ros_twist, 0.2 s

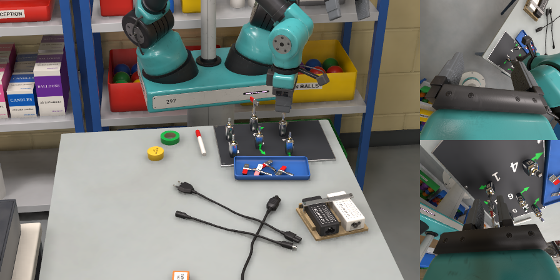R 585 76 97, 0 0 -100, 90 -44 0, 28. L 496 273 298, 59 3 -81, 33 -92 21, 94. Camera 2133 -446 1006, -83 17 -53, 21 98 0

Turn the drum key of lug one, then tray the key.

right_twist: {linear: {x: 0.004, y: -0.002, z: 0.004}, angular: {x: 0.00, y: 0.00, z: 0.00}}
right_gripper: {position: 0.000}
left_twist: {linear: {x: 0.000, y: 0.000, z: 0.000}, angular: {x: 0.00, y: 0.00, z: 0.00}}
left_gripper: {position: 0.094}
